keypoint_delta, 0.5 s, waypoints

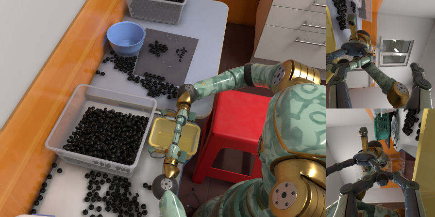R 64 766 487, -21 -1 -98, 0 100 -1, 1, tips 0 -5 90, 0 7 92. L 65 719 491, 22 -13 97, -3 -99 -13, 83, tips 0 50 96, 0 -51 96. Camera 1604, 2 79 61, 100 -3 0

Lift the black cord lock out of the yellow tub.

R503500512497505501497496501t500524468i500471453 L497492489500513507497514497t500500500i500504501
